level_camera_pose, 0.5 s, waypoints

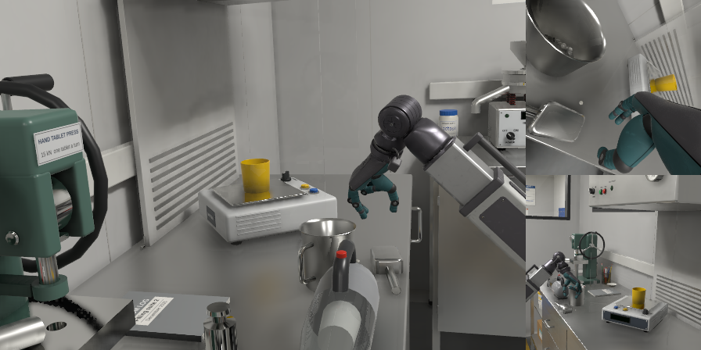R 228 354 1168, 36 90 25, -87 23 44, 50, tips 15 15 122, 24 81 123, 6 80 123, -8 31 78, -18 32 70. Camera 1315, -1 22 98, 100 6 0
R557589542536590525413523544050t500500500i500500500m500500500r500500500l500500500

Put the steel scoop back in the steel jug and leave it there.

R558600522513599506401512509076t500486500i500512499m500513500r500501500
